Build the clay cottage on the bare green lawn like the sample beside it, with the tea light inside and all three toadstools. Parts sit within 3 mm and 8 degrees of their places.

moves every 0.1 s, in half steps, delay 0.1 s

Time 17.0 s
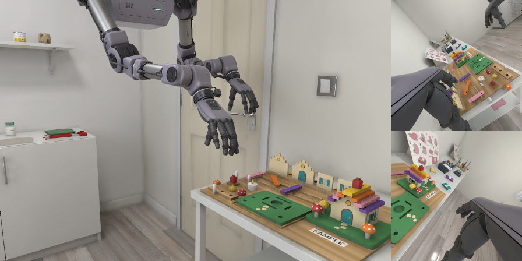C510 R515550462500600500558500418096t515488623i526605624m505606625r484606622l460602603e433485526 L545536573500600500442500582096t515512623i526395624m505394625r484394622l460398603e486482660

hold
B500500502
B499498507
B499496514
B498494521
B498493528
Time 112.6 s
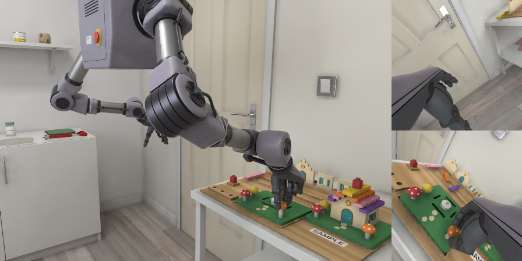C510 R561591456500600500564500577024t515527624i522566625m505566625r488542556l472539552e487514388 L448585619499600500419500441096t515512623i526395624m505394625r484394622l460398603e360524563

R501506502
R502504499
R499506498
R499508498
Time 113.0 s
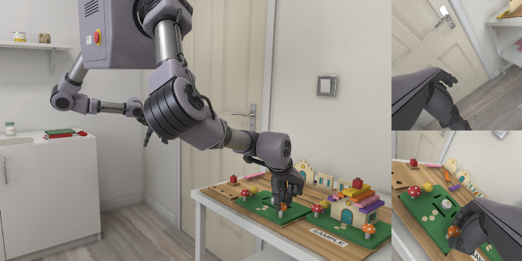C510 R561592456500600500564499577024t515527624i522566625m505566625r488542556l472539552e487515389 L448585619499600500419500441096t515512623i526395624m505394625r484394622l460398603e360524563

R500510500t499510498i500496499m500495499r500501500l500501499
R500508500
hold
hold
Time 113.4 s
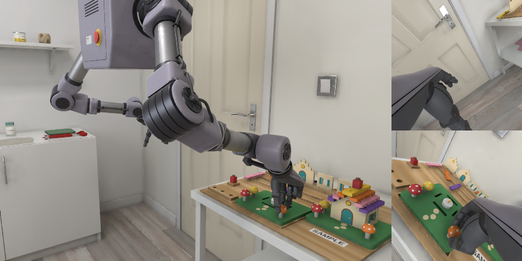C510 R561594456500600500564499577024t513527624i522566625m505567626r488543556l472540551e486516390 L448585619499600500419500441096t515512623i526395624m505394625r484394622l460398603e360524563

R500500500t501507498i500497499m500495498
R500498500t501502500i500499500m500498500
Rt500499500i500501500m500501500
hold
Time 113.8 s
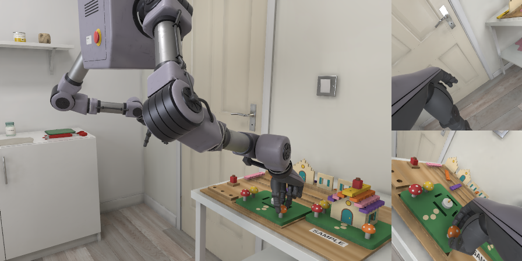C510 R561594456500600500564500577025t514526624i522566625m505567626r488543556l472540551e486516390 L448585619499600500419500441096t515512623i526395624m505394625r484394622l460398603e360524563

Ri500501500m500501500
Rt500499500i500501500m500501500
Rt500497500i500503500m500503500
Rt500494500i501506500m500506500r500499503l500499502
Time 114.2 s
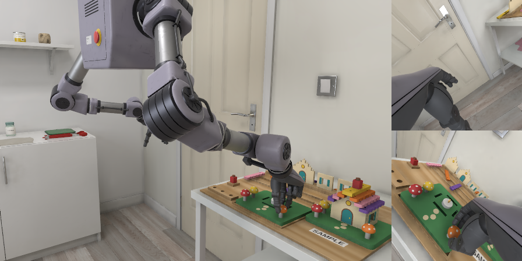C510 R561594456500600500564499577029t513524624i522568625m505569626r488543556l472540551e486516390 L448585619499600500419500441096t515512623i526395624m505394625r484394622l460398603e360524563

Rt502501500i500500501m500499499r500497510l501497509
R500496500t502506500i500496500m500494499
R500490500t501506500m500494500
R507472505m500499500
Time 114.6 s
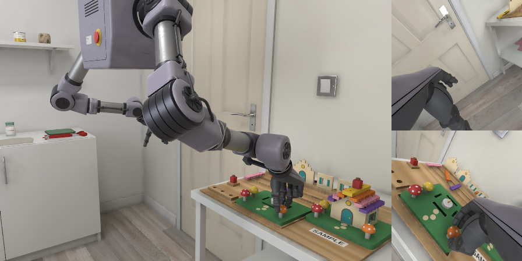C510 R561593456500600500564499577026t515526624i522568625m505567625r489540565l473537559e486516390 L448585619499600500419500441096t515512623i526395624m505394625r484394622l460398603e360524563

R514454514500502500500t500507498i500496499m500498499r500500499l500501499
R538452536500504500500t501510497i500494499m500496498r500500497l500500497
R563462562500506500500t500499500i500500501m500499500r500500501l500500501
R580474582500508500500t500499501i500501501m500500501r500500501l500500501
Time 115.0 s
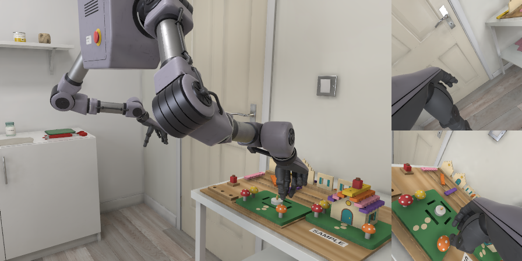C510 R568584462500600500566500575015t516534623i522563625m505564624r489540564l473537558e492518392 L448585619499600500419500441096t515512623i526395624m505394625r484394622l460398603e360524563

R585480588500510500500t499495502i500503500m500502501r500500502
R584484587500512500500t500497501i500501500
R585486585500512500500
R586486587500512500500
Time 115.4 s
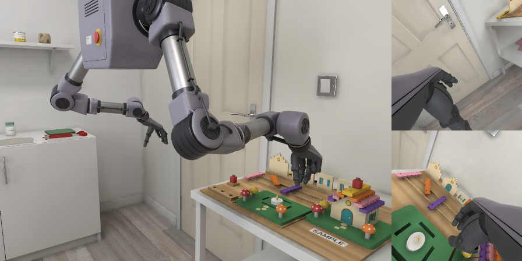C510 R585581481500600501572500570022t515529624i522566625m505566625r489540566l473538559e500535420 L448585619499600501419500441096t515512623i526395624m505394625r484394622l460398603e360524563

R586486587499512498500
R585484585499512498500
R585484585499512498500
R587488584499512498500
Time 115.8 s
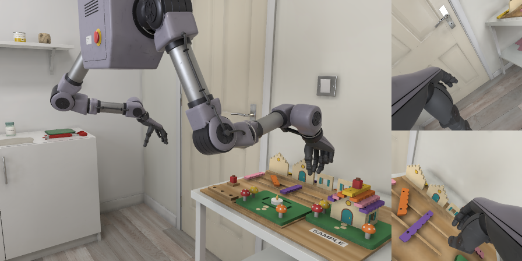C510 R603578499499600500577500563022t515528624i522565625m505566625r489540566l473538559e513538448 L448585619499600501419500441096t515512623i526395624m505394625r484394622l460398603e360524563

R585492582499510498500
R571504568499508498500
R551518548500506497500
R528526526
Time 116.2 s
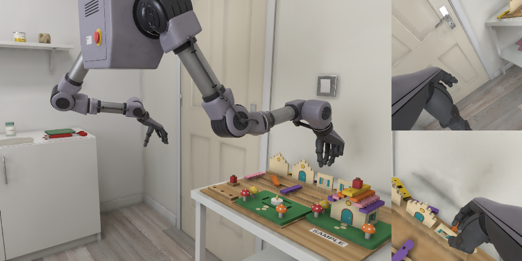C510 R616577513499600500580501559022t515528624i522565625m505566625r489540566l473538559e522532465 L448585620499600501419500441096t515512623i526395624m505394625r484394622l460398603e360524563

R509520508
R502512499
hold
hold
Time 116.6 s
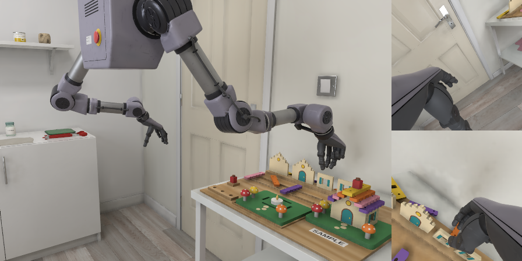C510 R619581515500600500581500559022t515528624i522565625m505566625r489540566l473538559e525530469 L448585619499600500419500441096t515512623i526395624m505394625r484394622l460398603e360524563

hold
R500510497
R499520496
R500530497500500503500
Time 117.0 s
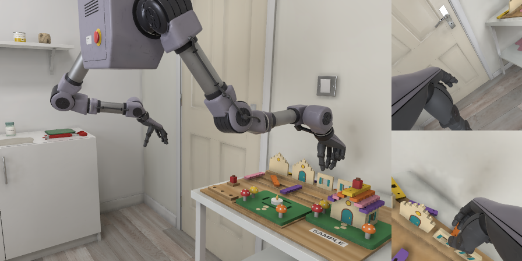C510 R619583515500600500581500559022t515528624i522565625m505566625r489540566l473538559e525530469 L448585619499600500419500441096t515512623i526395624m505394625r484394622l460398603e360524563

R500536500
R500534500
R499526498
R500516500
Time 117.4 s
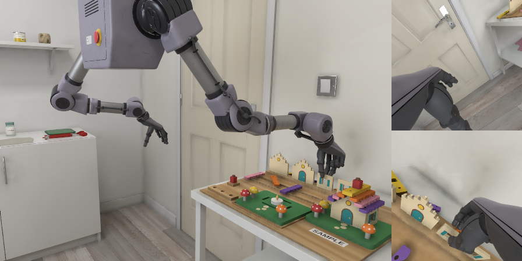C510 R619589514499600500581501559022t515528624i522565625m505566625r489540566l473538559e526529470 L448585619499600500419500441096t515512623i526395624m505394625r484394622l460398603e360524563

R500508500
hold
R500502500
hold
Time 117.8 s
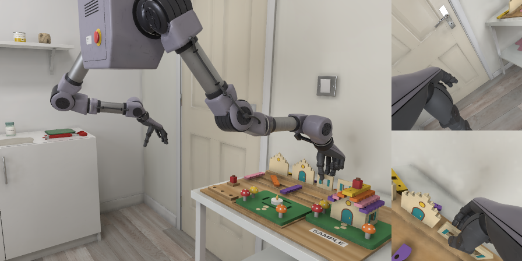C510 R619590514499600500581501559022t515528624i522565625m505566625r489540566l473538559e526529471 L448585619499600500419500441096t515512623i526395624m505394625r484394622l460398603e360524563

hold
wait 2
Rt500504500i500496500m500497500
Rt500506500i499494500m500495500
Ri499494500
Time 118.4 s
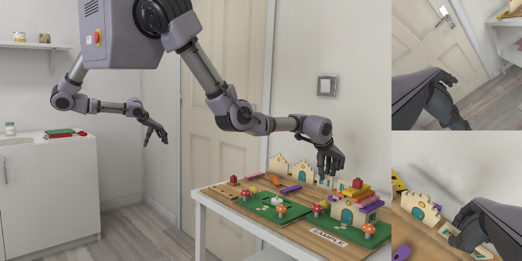C510 R619590514499600500581501559018t515530624i522563626m505564625r489540566l473538559e526529471 L448585619499600500419500441096t515512623i526395624m505394625r484394622l460398603e360524563

Rt500505500i499494500m500495500
Rt500504500i499494500m500495500
Rt500504500i499494500m500495500
Rt500501500i500498499m500495500
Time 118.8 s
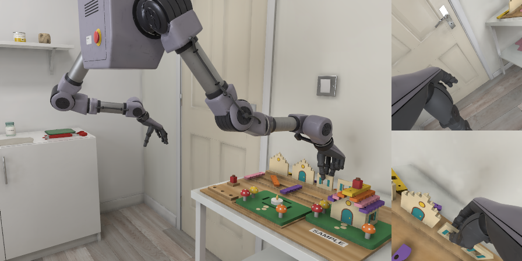C510 R619590514499600500581501559006t515536625i521556626m505558625r489540566l473538559e526529471 L448585619499600500419500441096t515512623i526395624m505394625r484394622l460398603e360524563

Rt500500499m500495500
Rt500506498i500495498m500499499
Rt501516495i499491498m500496497r500500498l500500499
Rt502524491i499488496m500493495r500500497l500500497
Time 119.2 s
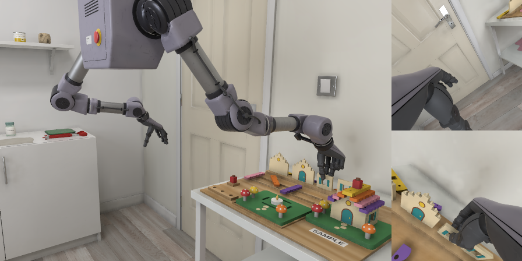C510 R619590514499600500581501559004t515536624i521555626m505555625r489540565l473538559e526529471 L448585619499600500419500441096t515512623i526395624m505394625r484394622l460398603e360524563

Rt503525491i499486495m500490495r500500497
Rt503523491r500500497l500500498
Rr500500497l500500498
Rr500500497l500500498
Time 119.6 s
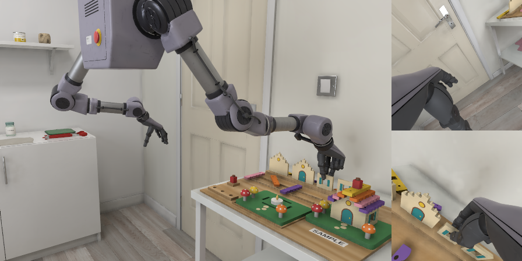C510 R619590515499600500581501559002t514537624i521555626m505555625r489540561l473538556e526529471 L448585619499600500419500441096t515512623i526395624m505394625r484394622l460398603e360524563

Rr500500497l500500498
hold
R499498498t504523491r500501498l500501498
R499492498
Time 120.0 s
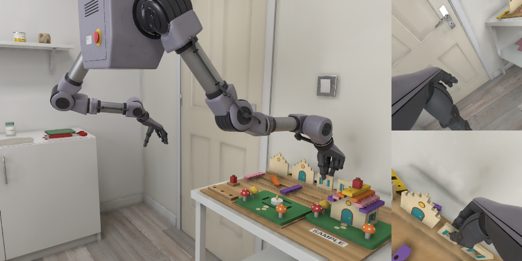C510 R619590515499600500581501559002t514537624i521555626m505555625r489540558l473538554e526529471 L448585619499600500419500441096t515512623i526395624m505394625r484394622l460398603e360524563

R490478495500496500500
R475462489499484498500i499485494r500501499l500501499
R447460477500466500500
R416472466500444500500
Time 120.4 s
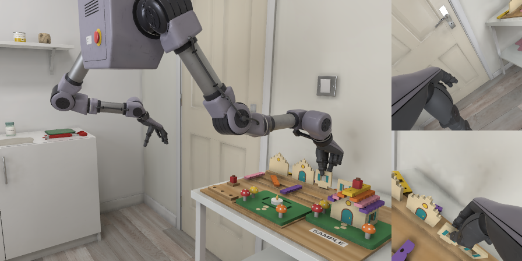C510 R615585513500600500577500564002t515537624i521555626m505555625r488541557l472539552e524531468 L448585619499600500419500441096t515512623i526395624m505394625r484394622l460398603e360524563

R398484460503430500500r500501499l500501499
R396490460503424500500
R404492464501422502500
R408494465501422502500
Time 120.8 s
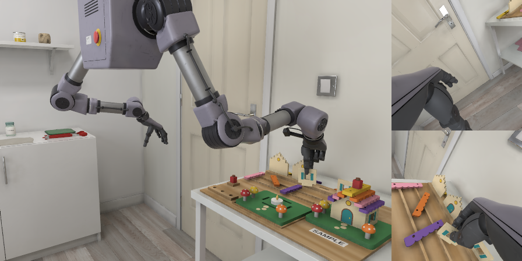C510 R593581504501600500531500595002t515537624i521555626m505555625r488543556l472540551e515537446 L448585619499600500419500441096t515512623i526395624m505394625r484394622l460398603e360524563

R411496466503424503500
R409496464503424503500
R402496462503422503500
R396498460501422502500
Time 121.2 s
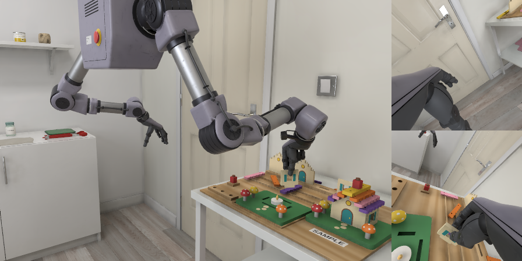C510 R577580498500600501485499599002t515537624i521555626m505555625r488543556l472540551e513536436 L448585619499600500419500441096t515512623i526395624m505394625r484394622l460398603e360524563

R402510462500432503500
R425524470501450504500
R452528480501468504500
R478524492
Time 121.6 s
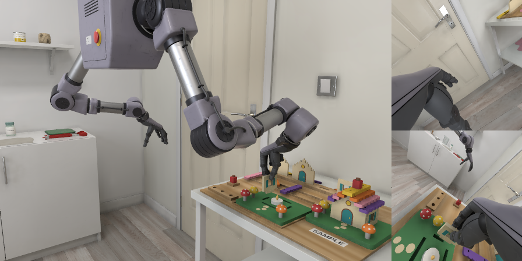C510 R558584490499600502444498583002t515537624i521555626m505555625r488543556l472540551e507536429 L448585619499600500419500441096t515512623i526395624m505394625r484394622l460398603e360524563

R494514500
hold
hold
hold
hold
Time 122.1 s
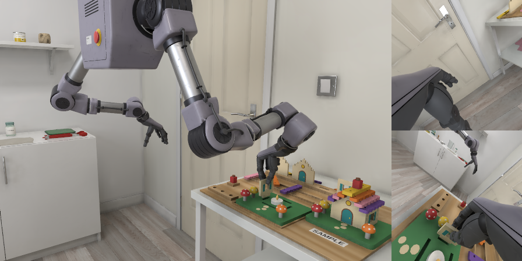C510 R557586490498600501443498582002t515537624i521555626m505555625r488543556l472540551e507537430 L448585619499600500419500441096t515512623i526395624m505394625r484394622l460398603e360524563

hold
R502500499
R502500499498498501500
R503500500
R503502500497498503500
R503502500497498503500
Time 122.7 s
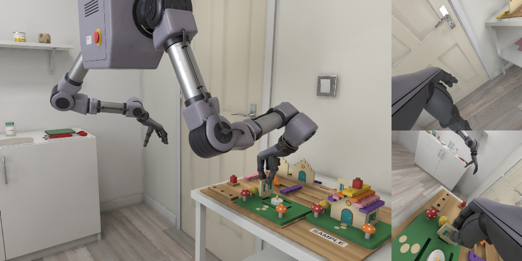C510 R558586490497600501442498582002t515537624i521555626m505555625r488543556l472540551e507537431 L448585619499600500419500441096t515512623i526395624m505394625r484394622l460398603e360524563

R503502500497498503500
R500504500
R500504500
R500506500
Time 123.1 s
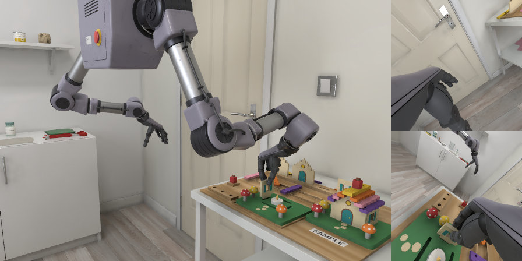C510 R558587490496600499441498581002t515537624i521555626m505555625r488543556l472540551e508537433 L448585619499600500419500441096t515512623i526395624m505394625r484394622l460398603e360524563

R500506500
R500506500
R500508500
R500508500
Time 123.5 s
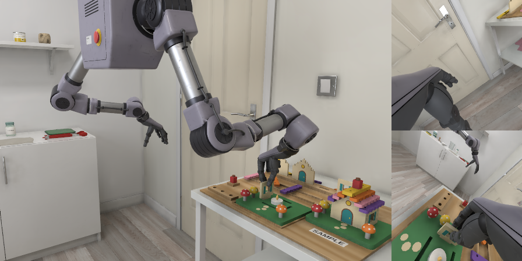C510 R558588490496600499441498581002t515537624i521555626m505555625r488543556l472540551e508537433 L448585619499600500419500441096t515512623i526395624m505394625r484394622l460398603e360524563

R500510500
R500508500
hold
hold
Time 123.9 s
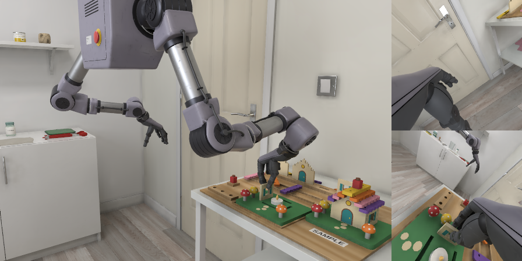C510 R558590490496600499441498581003t515537624i521555626m505555625r488543556l472540551e507538434 L448585619499600500419500441096t515512623i526395624m505394625r484394622l460398603e360524563

Rt503517494i499489496m500493497
Rt501506498i500496499m500498499
R500498500t500499500i500501500m500501500
hold
Ri500501500
Rt500499500m500501500
Rt500497500i500503500m500503500
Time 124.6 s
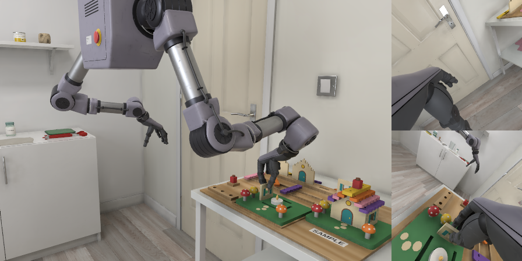C510 R558590490496600499441498581006t515535625i521557627m505557625r488543556l472540551e507538434 L448585619499600500419500441096t515512623i526395624m505394625r484394622l460398603e360524563

Rt500494500i501507499m500507500r500499503l500499502
Rt500494500i501508499m500507500r500498506l500499504
Rt500497500m500504500r500498506l500499504
Rt500502500i500500499m500499500r500499506l500499505
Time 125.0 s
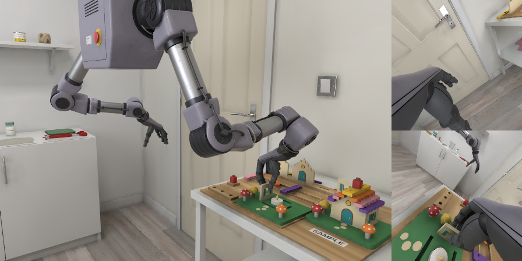C510 R558590490496600499441498581019t515529625i522564626m505564625r489541560l472539554e507538434 L448585619499600500419500441096t515512623i526395624m505394625r484394622l460398603e360524563

R500496500t500499500i500501500m500501500l500499504
R500490500m500502500r500500503l500499503
R507476499500504500500l500499502
R518458500500510500500
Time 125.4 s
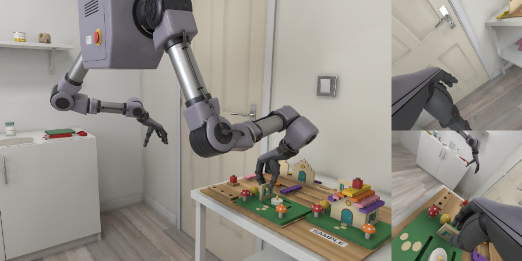C510 R558588490496600499441498581021t515529625i522565625m505565625r489540565l473538558e508537433 L448585619499600500419500441096t515512623i526395624m505394625r484394622l460398603e360524563

R548454504500526500500
R584464510502544499500
R604478512500558497500
R607486512500566497500
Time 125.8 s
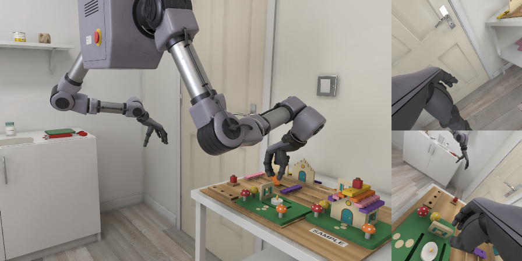C510 R567581491496600500457499590022t515528625i522565625m505565625r489540566l473537559e514534431 L448585619499600500419500441096t515512623i526395624m505394625r484394622l460398603e360524563

R603492510500570497500
R600494510500570497500
R596492511499570496500
R595492514499570496500
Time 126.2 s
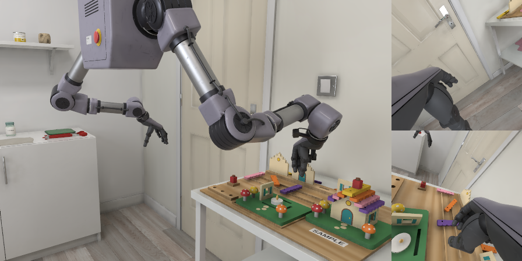C510 R591578493497600501509499600022t515528625i522565625m505565625r489540566l473537559e521532435 L448585619499600500419500441096t515512623i526395624m505394625r484394622l460398603e360524563

R596494511497568497500
R598494511497568497500
R605494513497568497500
R609496515497568497500
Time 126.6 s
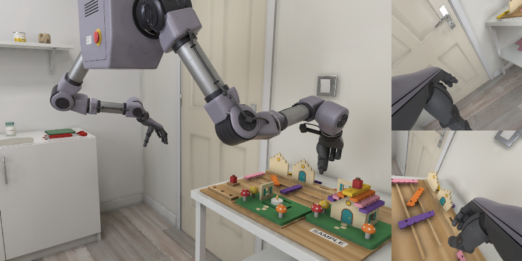C510 R612576496499600501554500584022t515528625i522565625m505565625r489540566l473537559e527530447 L448585619499600500419500441096t515512623i526395624m505394625r484394622l460398603e360524563

R597506512497556497500
R572520510497540497500
R541528505497522497500
R515522503
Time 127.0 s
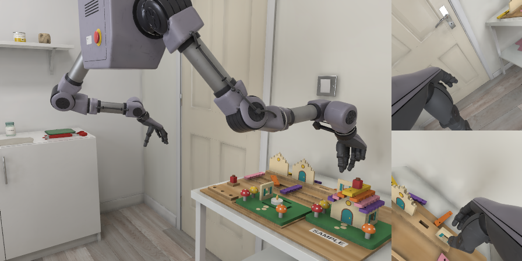C510 R629578498499600501580500560022t515528625i522565625m505565625r489540566l473537559e534525460 L448585619499600501419500441096t515512623i526395624m505394625r484394622l460398603e360524563

R503514500499502498500
hold
hold
hold
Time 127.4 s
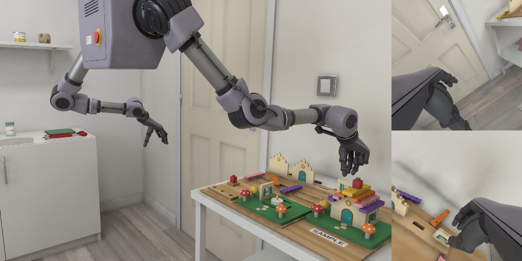C510 R630581498500600500581500558022t515528625i522565625m505565625r489540566l473537559e534524461 L448585619499600500419500441096t515512623i526395624m505394625r484394622l460398603e360524563

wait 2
R498510501
R498520501
R500530500
R500536500
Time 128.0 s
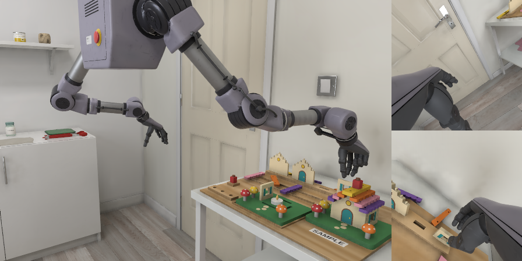C510 R630583499500600500581500558022t515528625i522565625m505565625r489540566l473537559e534524462 L448585619499600500419500441096t515512623i526395624m505394625r484394622l460398603e360524563

R500532500
R499526498
R500516497
R502508499
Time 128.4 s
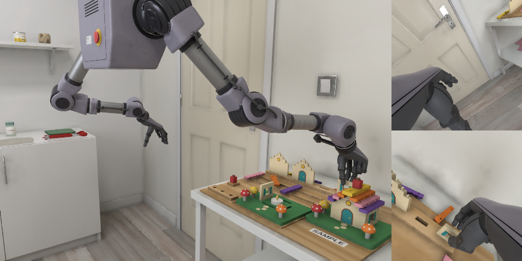C510 R630589498500600500581500558022t515528625i522565625m505565625r489540566l473537559e535524463 L448585619499600500419500441096t515512623i526395624m505394625r484394622l460398603e360524563

hold
hold
hold
R500500500t500505500i500496500m500496500
Rt500507500i499494500m500495500
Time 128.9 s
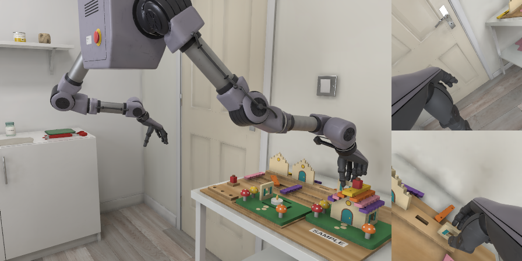C510 R630590498500600500581500558022t515528625i522565626m505565625r489540566l473537559e535523464 L448585619499600500419500441096t515512623i526395624m505394625r484394622l460398603e360524563

Rm500495500
Rt500506500i499494500m500495500
Rt500506500i499494500m500495500
Rt500506500i499494500m500495500
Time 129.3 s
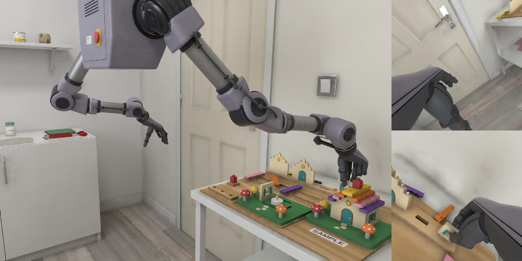C510 R630590498500600500581500558006t515537625i521557626m505558626r489540566l473537559e535523464 L448585619499600500419500441096t515512623i526395624m505394625r484394622l460398603e360524563

Rt500501499i500499499
Rt502511496i500494498m500496498r500500499l500500499
Rt503520492i499491496m500493495r500500497l500500498
Rt503525489i499487495m500490494l500500497
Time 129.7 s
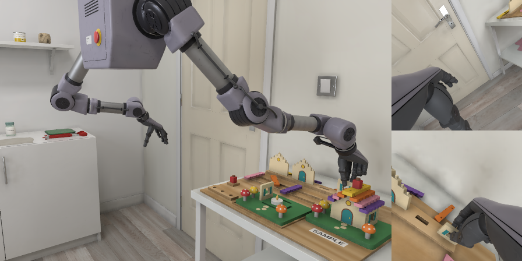C510 R630590498500600500581500558004t515537625i521556626m505556626r489540565l473537559e535523464 L448585619499600500419500441096t515512623i526395624m505394625r484394622l460398603e360524563

Rt503524490r500500497
Rr500500497l500500498
R500500500l500500498
Rr500500497l500500498
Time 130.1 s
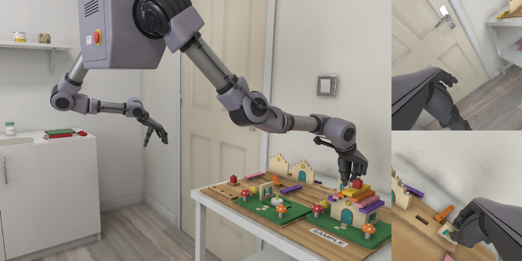C510 R630590498500600500581500558002t514539624i521556626m505556625r489540561l473538556e535523464 L448585619499600500419500441096t515512623i526395624m505394625r484394622l460398603e360524563

hold
R500496500r500501497l500501498
R500492500
R492480496500506500500
R474464488500518500500r500501499l500501498
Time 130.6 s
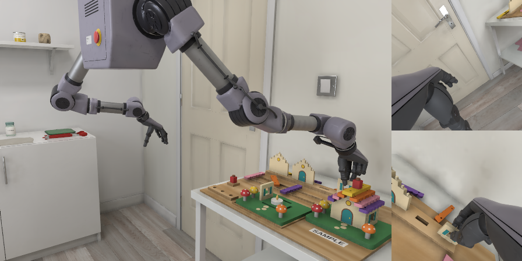C510 R630589498500600500581500558002t514539624i521556626m505556625r488541557l473538553e535523464 L448585619499600500419500441096t515512623i526395624m505394625r484394622l460398603e360524563

R445462476500536500500
R417472463501556502500
R401486458501570502500
R400490459500576500500
